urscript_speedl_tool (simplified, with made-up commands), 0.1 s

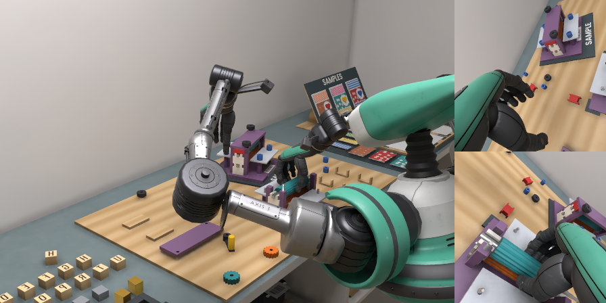R 188 655 1428, 1 100 2, -79 0 61, 29, tips 15 24 124, 21 68 125, 4 68 125, -13 68 122, -27 64 109. L 2 517 1374, 1 100 0, 19 0 -98, 60, tips 15 -10 124, 21 -84 126, 4 -85 125, -13 -84 121, -28 -86 109. Base. Camera 1566, 1 37 93, 100 -2 0

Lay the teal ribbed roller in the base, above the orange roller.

right: speedl(in_tool([0.000, 0.000, 0.000, 0.00, 0.00, 0.00]), a=5)
right: rq_move(169)
right: set_thumb([0.003, -0.020, 0.001])
right: set_index([0.000, 0.000, 0.000])
right: set_middle([0.000, 0.012, 0.001])
right: set_ring([0.000, 0.010, 0.001])
right: set_little([0.000, 0.011, 0.000])
left: speedl(in_tool([0.000, 0.000, 0.000, 0.00, 0.00, 0.00]), a=5)
left: rq_move(97)
left: set_thumb([0.000, 0.000, 0.000])
left: set_index([0.000, 0.000, 0.000])
left: set_middle([0.000, 0.000, 0.000])
left: set_ring([0.000, 0.000, 0.000])
left: set_little([0.000, 0.000, 0.000])
set_base([0.000, 0.000, 0.00])
